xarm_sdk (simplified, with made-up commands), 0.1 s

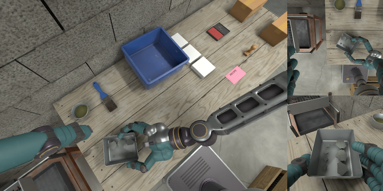R 719 278 81, 38 72 -58, 89 -46 0, 122, tips 0 -76 232, 37 55 234, 0 73 235, -37 69 235. L 791 419 486, 0 0 -100, 0 -100 0, 202, tips 0 120 232, 37 -117 234, 0 -117 234, -37 -117 234. Camera 703 214 766, 24 -21 -95, -62 -78 2
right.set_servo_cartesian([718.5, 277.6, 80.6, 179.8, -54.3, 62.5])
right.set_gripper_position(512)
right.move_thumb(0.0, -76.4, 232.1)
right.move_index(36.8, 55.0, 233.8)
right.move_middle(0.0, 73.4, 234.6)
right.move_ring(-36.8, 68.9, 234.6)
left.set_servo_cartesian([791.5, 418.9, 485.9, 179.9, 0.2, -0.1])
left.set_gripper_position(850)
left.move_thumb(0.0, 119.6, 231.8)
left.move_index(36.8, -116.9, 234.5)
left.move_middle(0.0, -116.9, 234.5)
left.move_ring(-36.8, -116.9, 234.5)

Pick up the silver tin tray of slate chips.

right.set_servo_cartesian([720.5, 270.7, 113.3, 179.5, -54.0, 63.0])
right.set_gripper_position(450)
right.move_thumb(0.0, -56.3, 231.1)
right.move_index(36.9, 54.6, 233.8)
right.move_middle(0.0, 54.6, 233.6)
right.move_ring(-36.9, 52.9, 233.7)
left.set_servo_cartesian([791.1, 418.9, 486.2, 180.0, 0.1, 0.0])
